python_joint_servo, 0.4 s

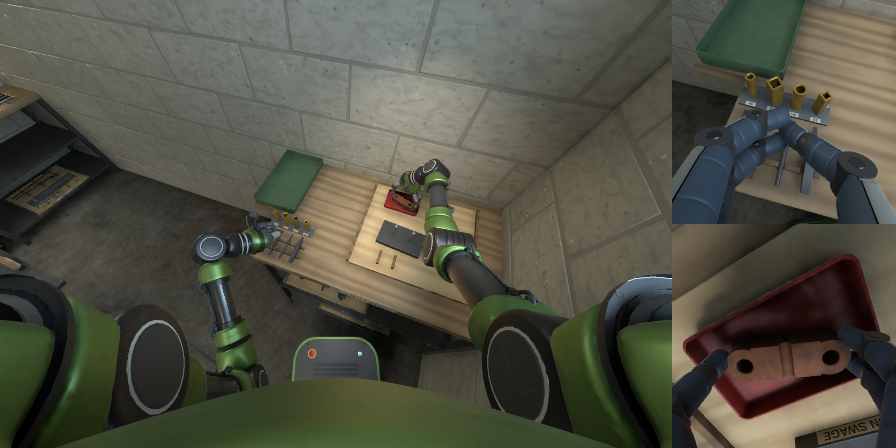R joints 13 40 46 37 -65 111, 733 -305 48, 3 -1 -100, -69 -73 -1, 90, tips 0 -53 145, 12 51 147, -12 56 146. L joints 21 -12 128 58 -94 57, 499 219 189, 74 -14 -66, -18 -98 0, 0, tips 0 5 145, 12 -4 146, -12 -4 146. Torso joints 717. Base. Head 0 58. Camera 104 -1 848, 53 0 -85, 0 -100 0
right.servo_j([0.219, 0.699, 0.796, 0.645, -1.142, 1.930])
right.gripper.move(0.090)
right.move_thumb(0.000, -0.053, 0.145)
right.move_index(0.012, 0.051, 0.147)
right.move_middle(-0.012, 0.056, 0.146)
left.servo_j([0.359, -0.216, 2.231, 1.015, -1.644, 0.989])
left.gripper.move(0.000)
left.move_thumb(0.000, 0.005, 0.145)
left.move_index(0.012, -0.004, 0.146)
left.move_middle(-0.012, -0.004, 0.146)
torso.move(0.717)
base.move(0.000, 0.000, 0.000)
head.move(0.000, 1.011)

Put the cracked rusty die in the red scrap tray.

right.servo_j([0.219, 0.703, 0.790, 0.645, -1.141, 1.929])
right.gripper.move(0.098)
right.move_thumb(0.000, -0.058, 0.145)
right.move_index(0.012, 0.055, 0.147)
right.move_middle(-0.012, 0.061, 0.147)
left.servo_j([0.359, -0.215, 2.230, 1.015, -1.643, 0.989])
left.gripper.move(0.001)
left.move_thumb(0.000, 0.002, 0.144)
left.move_index(0.012, -0.003, 0.146)
left.move_middle(-0.012, -0.003, 0.146)
